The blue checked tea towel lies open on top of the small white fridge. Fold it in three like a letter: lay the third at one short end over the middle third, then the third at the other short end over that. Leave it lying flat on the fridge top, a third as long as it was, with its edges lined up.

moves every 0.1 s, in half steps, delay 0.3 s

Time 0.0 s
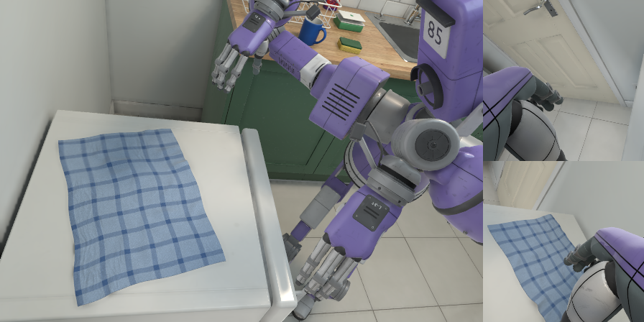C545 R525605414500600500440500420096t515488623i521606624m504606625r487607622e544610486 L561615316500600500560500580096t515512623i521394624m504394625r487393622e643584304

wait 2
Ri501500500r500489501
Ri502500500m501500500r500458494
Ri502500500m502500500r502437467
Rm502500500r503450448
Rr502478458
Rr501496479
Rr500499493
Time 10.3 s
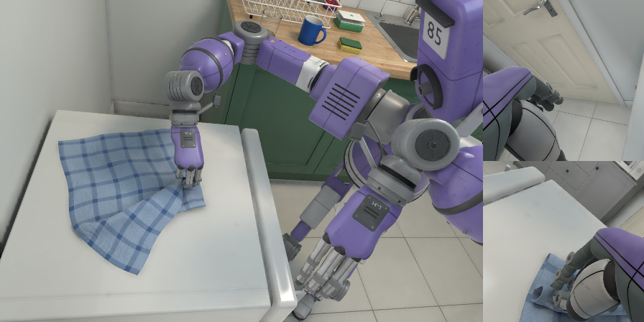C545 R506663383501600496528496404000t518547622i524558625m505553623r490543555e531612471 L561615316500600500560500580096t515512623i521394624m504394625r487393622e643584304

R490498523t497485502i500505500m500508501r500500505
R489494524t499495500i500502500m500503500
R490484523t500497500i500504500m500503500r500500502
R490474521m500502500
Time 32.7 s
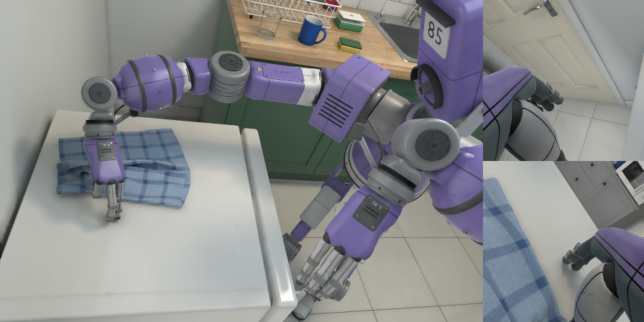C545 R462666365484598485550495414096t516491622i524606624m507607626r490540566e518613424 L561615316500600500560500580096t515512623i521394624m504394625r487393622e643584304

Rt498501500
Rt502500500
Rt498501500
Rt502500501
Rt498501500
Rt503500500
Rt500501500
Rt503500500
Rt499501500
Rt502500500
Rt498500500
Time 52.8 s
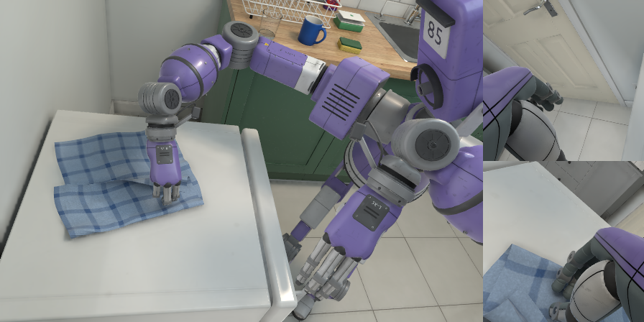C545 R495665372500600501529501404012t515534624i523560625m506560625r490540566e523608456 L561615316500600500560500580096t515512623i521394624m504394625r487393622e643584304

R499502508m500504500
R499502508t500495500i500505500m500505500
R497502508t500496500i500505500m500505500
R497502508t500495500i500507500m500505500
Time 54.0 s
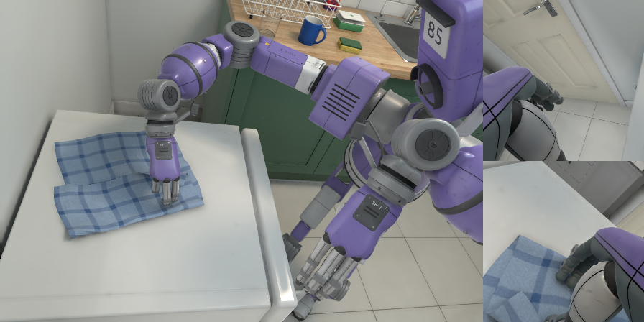C545 R494666376500600501529501404044t515519625i524577625m506577625r490540566e524609458 L561615316500600500560500580096t515512623i521394624m504394625r487393622e643584304

R497502508t500495499i500506499m500506500
R499502506t500493500i500504500m500508500
R499502506t500496500i500500501
R499502506t500495500i500501501m500508500
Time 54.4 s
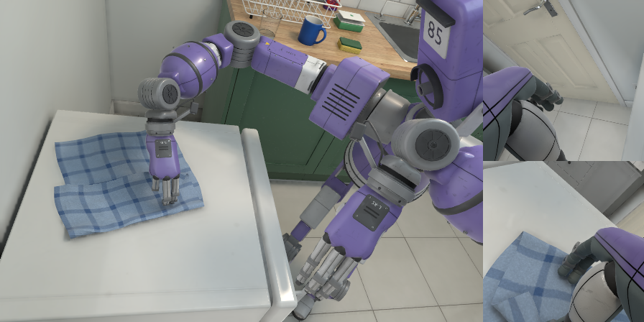C545 R493666377500600501529501404057t515513624i524586625m506584625r490540566e525609459 L561615316500600500560500580096t515512623i521394624m504394625r487393622e643584304

R497502508
R497502508t500495500i500503500m500507500
R499502508
R499502506t500494500i500505500m500506500
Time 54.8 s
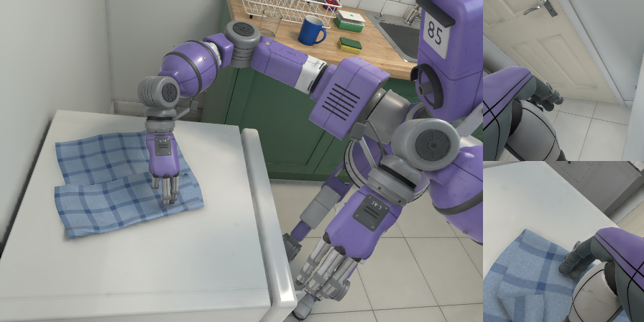C545 R493666379500600500529501404069t515507624i524590625m506591625r490540566e525609460 L561615316500600500560500580096t515512623i521394624m504394625r487393622e643584304

R499502506
R497502508t500494500i500505499m500505500
R497502508i500505499m500504500
R497502506t500495500i500505500m500506501
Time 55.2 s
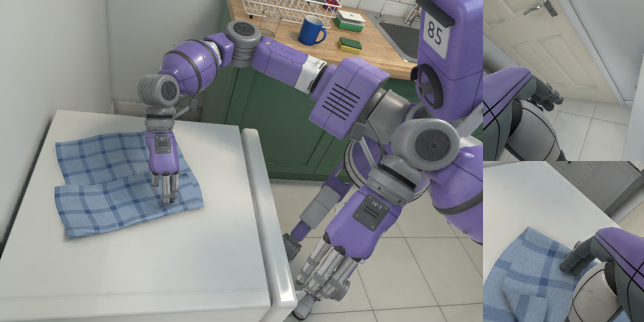C545 R493666380500600500529501404079t515502624i524594625m506597625r490540566e525609461 L561615316500600500560500580096t515512623i521394624m504394625r487393622e643584304

R497502506i500503501
R499502508t500496500i500502501m500505501
R499504508t501496500i500501500
R499504506
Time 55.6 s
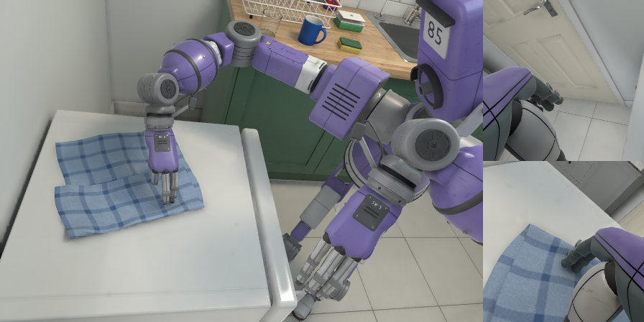C545 R492666382500600500529500404094t515494624i524602625m506604625r490540566e526610462 L561615316500600500560500580096t515512623i521394624m504394625r487393622e643584304

Rt500499500
Rm500498500
Rm500497500
Rm500496500
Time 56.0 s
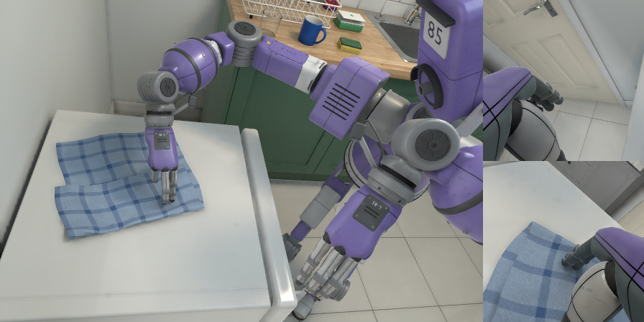C545 R492666383500600500529500404096t515490624i524603625m506609625r490540566e526610463 L561615316500600500560500580096t515512623i521394624m504394625r487393622e643584304

R500496500m500495500
R500484500
R498480500500496500500t500507500i500495500m500495500
R500482500500490500500t500513500i500490500m500491500
R500486500500480500500t500513500i500491499m500487500
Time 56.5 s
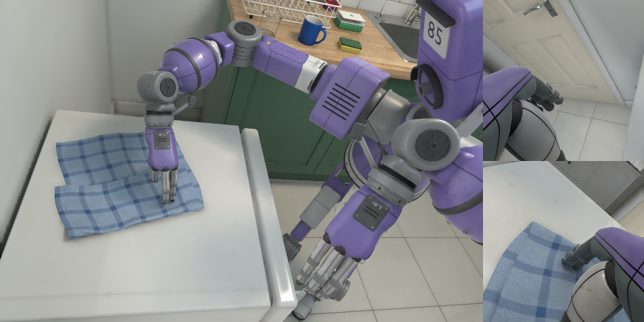C545 R492666383500600500529500404096t515490624i524603625m506606625r490540566e526610463 L561615316500600500560500580096t515512623i521394624m504394625r487393622e643584304

R498486502500470500500t500512500i500494498m500487500
R497486506500466500500t500506500i500493499m500488500
R497486508500464500500t500506500m500495500
R496486511500464500500i500493500m500496500
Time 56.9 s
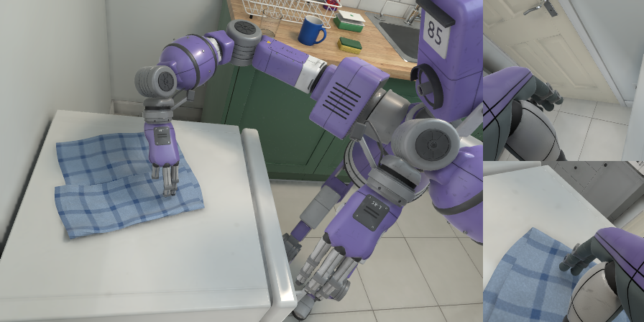C545 R492662383500600500539500408074t515503624i524592625m506593625r490540566e525608460 L561615316500600500560500580096t515512623i521394624m504394625r487393622e643584304

R494490513500464500500t500503500i500498500m500499500
R494494513500464498500t501510500i500495501m500495500r500500498
R493498515500462498500t500502500i500498500m500499500r500500499
R493500515500464500500t500498500i500499500r500500501
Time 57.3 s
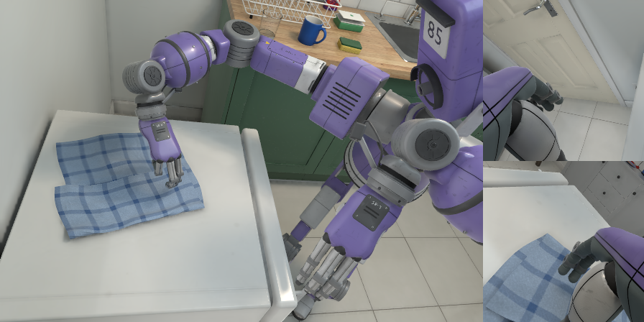C545 R491659385499600500559500419061t515510624i523586625m506585625r490540566e523607456 L561615316500600500560500580096t515512623i521394624m504394625r487393622e643584304

R495502517500464500500r500500501
R495506515500464500500
R494510513500464500500
R494512511502464500500
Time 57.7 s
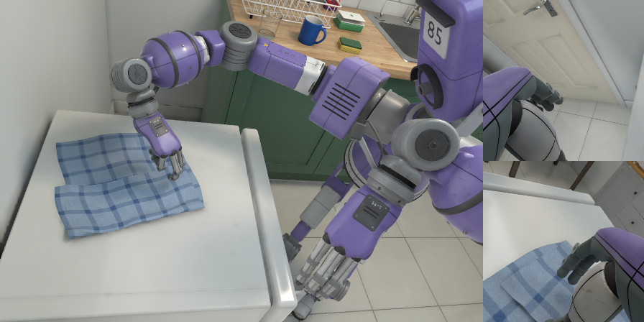C545 R490658388500600499580499440055t515513624i524583625m506583625r490540566e521606448 L561615316500600500560500580096t515512623i521394624m504394625r487393622e643584304

R496512511502462500500
R496514509500462498500
R497516508500464498500
R497516504500466500500
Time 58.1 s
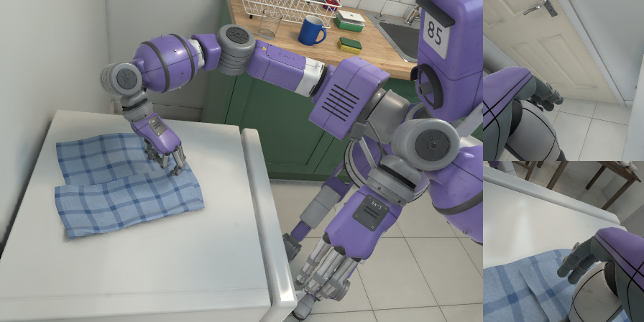C545 R488660391500600500593499463057t515511624i524583625m506583625r490540566e519606441 L561615316500600500560500580096t515512623i521394624m504394625r487393622e643584304

R500514502500472500500
R500512502500478500500
R500510502502482500500
R500506502502488500500
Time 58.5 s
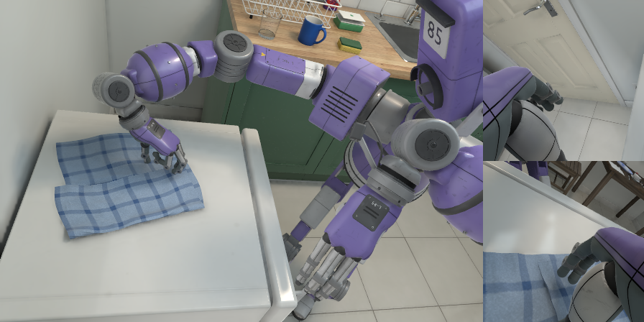C545 R488663392502600499599498488057t515511624i524583625m506583625r490540566e519607434 L561615316500600500560500580096t515512623i521394624m504394625r487393622e643584304

hold
hold
hold
R500502498
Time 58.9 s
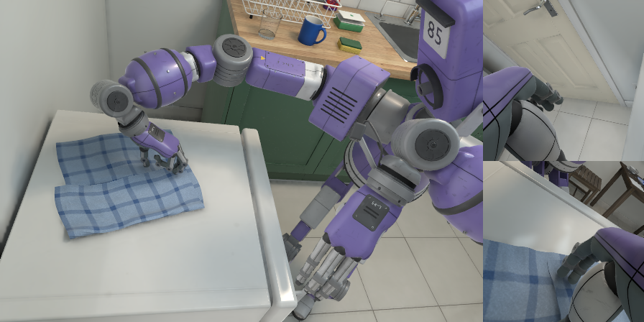C545 R488665393502600500600498499057t515511624i524583625m506583625r490540566e518607432 L561615316500600500560500580096t515512623i521394624m504394625r487393622e643584304

R500504498
R500504498
R500504500498500500500
hold
R500502500t500498500i500502500m500502500
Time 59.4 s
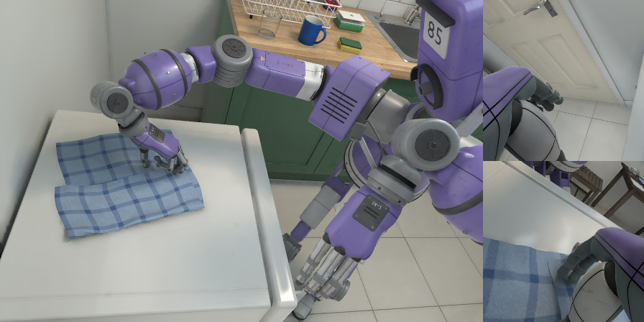C545 R488666393502600500600498499057t515511624i524583625m506583625r490540566e518607432 L561615316500600500560500580096t515512623i521394624m504394625r487393622e643584304

R502504500500498500500t500497500
R504504501500496500500i500502500m500502500
R504502503500494500500t500495500i500504500m500503500
R504502503500494498500
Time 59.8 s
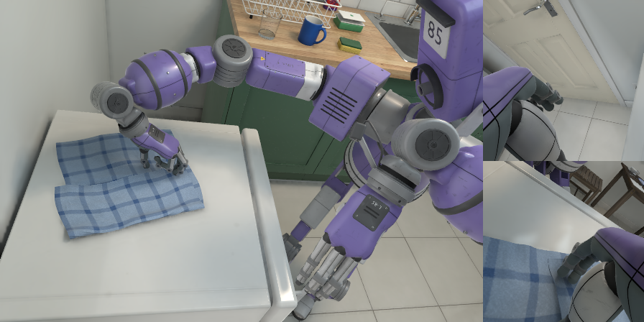C545 R488666392502600499600498499058t515510624i524584625m506584625r490540566e518607432 L561615316500600500560500580096t515512623i521394624m504394625r487393622e643584304

R506504503500494498500t500493500i500507500m500505500
R506504503500494500500i500504500m500502500
R506502503500494500500t499492500i500504500m500504500
R504502503500494500500i500501500
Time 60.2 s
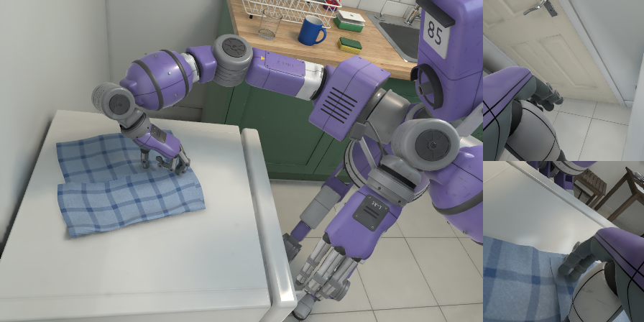C545 R489666393502600499600498503066t515506624i524587625m506587625r490540566e518607432 L561615316500600500560500580096t515512623i521394624m504394625r487393622e643584304

R502504502t500495500i500501500m500504501
hold
Rt500499500m500500501
Rt500507501i500497500m500497500r500500499
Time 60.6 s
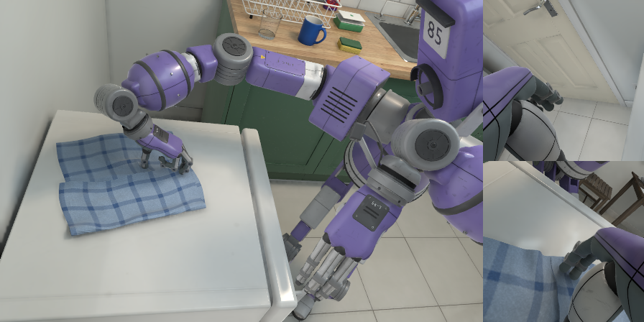C545 R490666393501600499600499507077t515499624i523591625m506590625r490540566e519607433 L561615316500600500560500580096t515512623i521394624m504394625r487393622e643584304

Rt501514501i500494501m500494500r500500497
R500504500502500500500t501519500i500491500m500491499
Rt501515500i500494500r500500497
Rt500508500i500496500r500500497
Rt500505499i500495499m500496500
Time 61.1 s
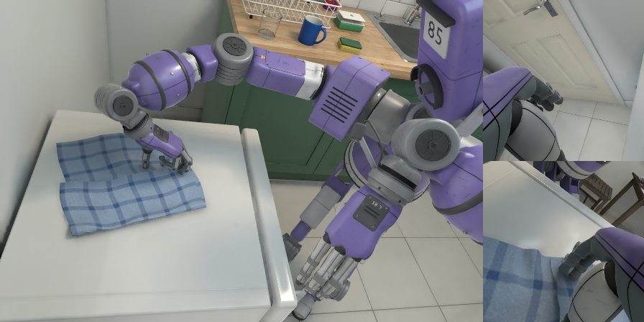C545 R490666393501600499600499508068t515504625i523588626m506587625r490540564e519607434 L561615316500600500560500580096t515512623i521394624m504394625r487393622e643584304

Rt500502499r500500497
Ri500497500r500501498
Rt500501500i500497500m500497500
Rr500501501
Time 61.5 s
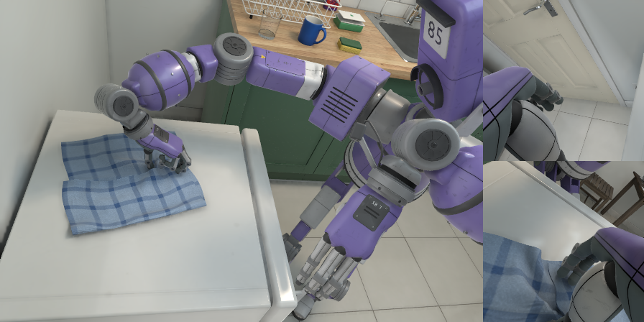C545 R490666393501600500600499508051t515514624i523580625m506579624r490540560e519607433 L561615316500600500560500580096t515512623i521394624m504394625r487393622e643584304

R500498500i500498500r500500502
R500486500t500501500m500499501r500499503
R500472500r500499503e500482500
R502458500i500502500m500504500r500499505e502476500
R502458502500502500500t500504500i500496500m500497500
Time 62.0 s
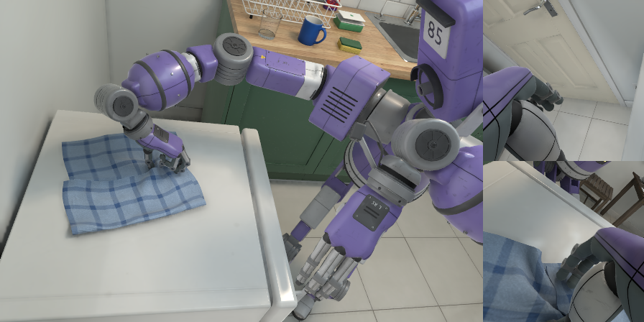C545 R490665393501600500600499508048t515514624i523578625m506576624r490541561e519607433 L561615316500600500560500580096t515512623i521394624m504394625r487393622e643584304

R499472504500508500500t500505500
R498484512500516498500t500505500
R496486520500526498500t500504500i500499500m500499500
R495486528500534500500t500499500
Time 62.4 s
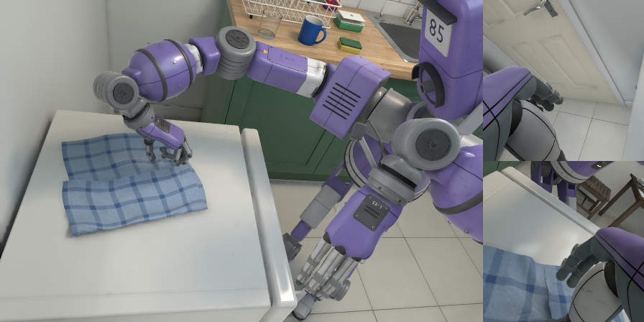C545 R490657394502600500600498505042t515517624i523575625m506574625r490540566e519603435 L561615316500600500560500580096t515512623i521394624m504394625r487393622e643584304

R494490533500536500500t500502500i500499500m500498500
R494494533500534500500t501510499i500495500m500495499r500501498
R496496534500534500500t500501500i501500500m500499500r500501500
R496496534500534500500i500501500m500502500r500500501
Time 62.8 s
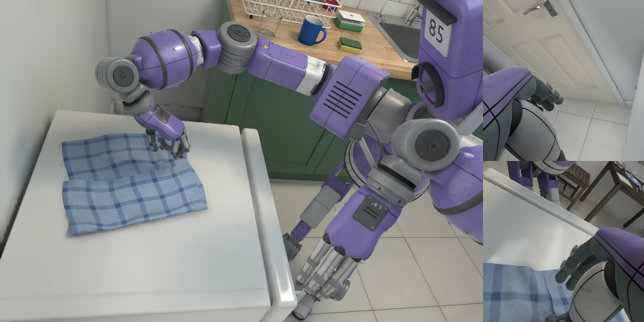C545 R489655399502600500599498484039t515520624i523574625m506573625r490540566e520603442 L561615316500600500560500580096t515512623i521394624m504394625r487393622e643584304

R495496536500536498500i500502500
R494498533500534498500
R494500533500534500500
R494500533500534500500
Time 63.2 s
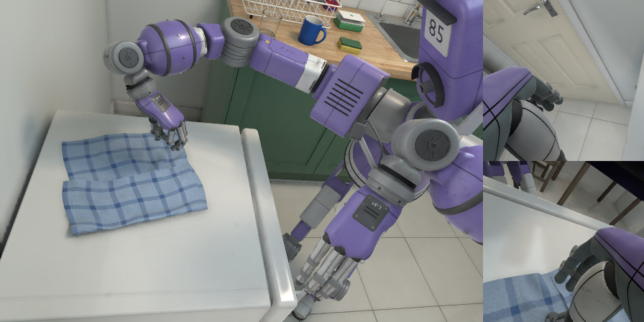C545 R488654405502600499593498462036t515522624i524573625m506572625r490541566e522604451 L561615316500600500560500580096t515512623i521394624m504394625r487393622e643584304

R494500533500534500500
R494500533500534500500
R494502533500536500500
R496502534500532500500
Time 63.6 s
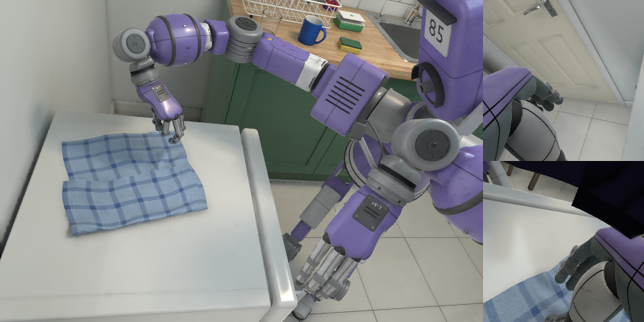C545 R487654412502600499580497440037t515521624i524573625m506573625r490540566e525606460 L561615316500600500560500580096t515512623i521394624m504394625r487393622e643584304

R497504530500528500500
R496504522500522500500
R497506516500518500500
R498506510500512500500
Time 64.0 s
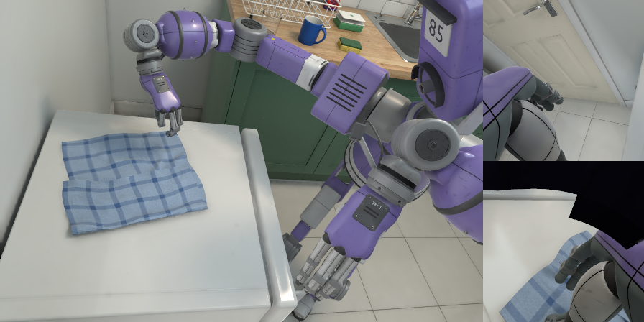C545 R486654419502600498563498423037t515521624i524573625m506573625r490540566e530610469 L561615316500600500560500580096t515512623i521394624m504394625r487393622e643584304

R499504504500506500500
hold
hold
R514512492
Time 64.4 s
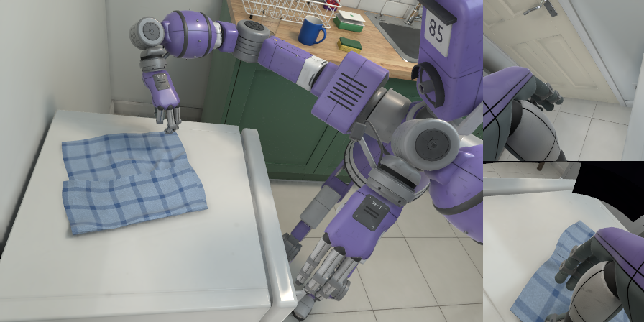C545 R485655422502600498553497416037t515521624i524573625m506573625r490540566e533613474 L561615316500600500560500580096t515512623i521394624m504394625r487393622e643584304

R525524488
R520532491
R509534498
R502532500
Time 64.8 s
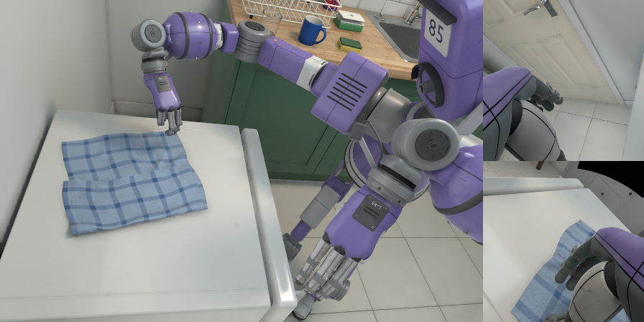C545 R488658421502600498554498416037t515521624i524573625m506573625r490540566e534614475 L561615316500600500560500580096t515512623i521394624m504394625r487393622e643584304

R500528500500502502500
R500522500
R500516500
R500510500
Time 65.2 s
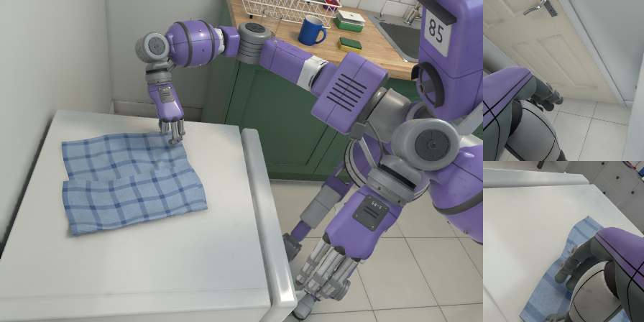C545 R489664421502600498553498415037t515521624i524573625m506573625r490540566e535615476 L561615316500600500560500580096t515512623i521394624m504394625r487393622e643584304

hold
hold
R500508498t500503500i500498500m500498500
R503508496t500506500r500500499
R503508496t501514497i500494499m500494498r500500497
